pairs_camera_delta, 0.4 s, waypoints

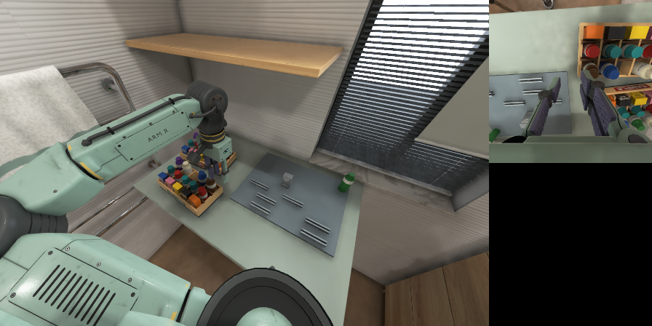R -83 38 529, 0 72 69, -81 -41 43, 35. Base. Camera 546, 0 -72 -69

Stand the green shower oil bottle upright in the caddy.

position x=+164 y=-6 z=+17 rotation rx=+0.0 ry=+0.1 rz=-0.1 | base forward=+0 left=+0 turn_left=+0.0
